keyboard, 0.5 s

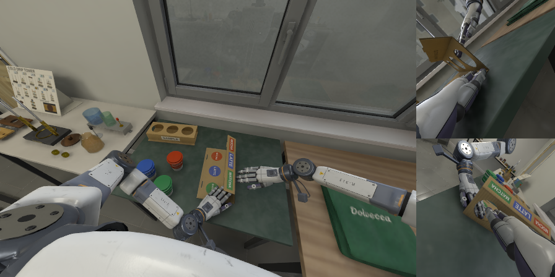R 232 636 277, -15 99 3, -97 -15 21, 28, tips 55 104 74, 27 144 96, 6 149 107, -18 145 97, -39 120 88. L 44 728 207, 23 94 23, -66 33 -68, 31, tips 56 -104 74, 27 -144 96, 4 -155 100, -18 -145 97, -40 -122 86. Base. Camera 1402, 0 74 68, 100 0 0

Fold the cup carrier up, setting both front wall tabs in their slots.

R> d10 f15 s2 i2 j9 z4 middle -1 1 -3 ring 0 0 1 L> x15 index 0 1 0 middle 1 1 1 ring 0 1 1 little 0 -1 -1
